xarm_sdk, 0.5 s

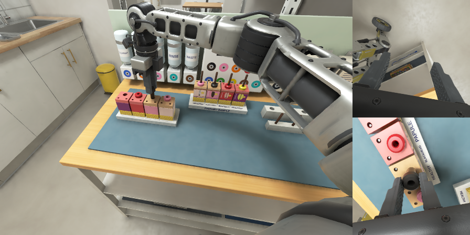R 564 -97 154, 1 1 -100, 73 -68 0, 26. L 200 420 255, 0 0 -100, 95 33 0, 64. Base. Head -20 45. Camera 117 -28 445, 67 -24 -71, -34 -94 0
right.set_servo_cartesian([564.0, -96.6, 153.6, -179.9, -0.9, 47.2])
right.set_gripper_position(198)
left.set_servo_cartesian([200.4, 419.7, 254.5, -179.9, 0.2, 109.0])
left.set_gripper_position(498)
base.move(0.0, 0.0, 0.0)
head.move(-20.0, 44.9)

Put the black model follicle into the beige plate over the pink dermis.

right.set_servo_cartesian([564.0, -96.8, 122.5, -179.9, -0.9, 47.2])
right.set_gripper_position(125)
left.set_servo_cartesian([200.4, 419.6, 254.6, -179.9, 0.2, 109.0])
head.move(-19.9, 44.9)
